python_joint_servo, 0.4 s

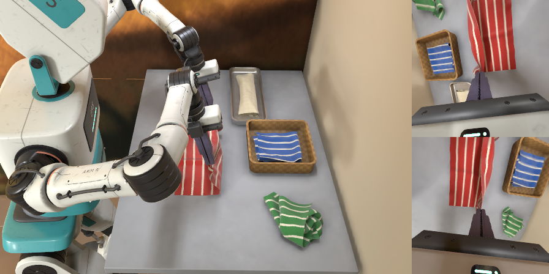R joints 117 22 -99 105 -80 86 -3, 448 -64 129, 25 -6 -97, 96 -11 25, 2. L joints 125 48 -117 113 -78 65 -36, 479 174 103, 28 -17 -95, -95 10 -29, 2. Torso joints 301. Base. Camera 357 -829 938, 8 72 -68, 99 -10 0
right.servo_j([2.047, 0.390, -1.735, 1.837, -1.395, 1.499, -0.045])
right.gripper.move(0.002)
left.servo_j([2.184, 0.840, -2.046, 1.979, -1.366, 1.136, -0.635])
left.gripper.move(0.002)
torso.move(0.301)
base.move(0.000, 0.000, 0.000)

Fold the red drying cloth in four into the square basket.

right.servo_j([2.063, 0.399, -1.740, 1.992, -1.447, 1.474, 0.094])
right.gripper.move(0.000)
left.servo_j([2.199, 0.892, -2.057, 2.086, -1.419, 1.124, -0.572])
left.gripper.move(0.003)
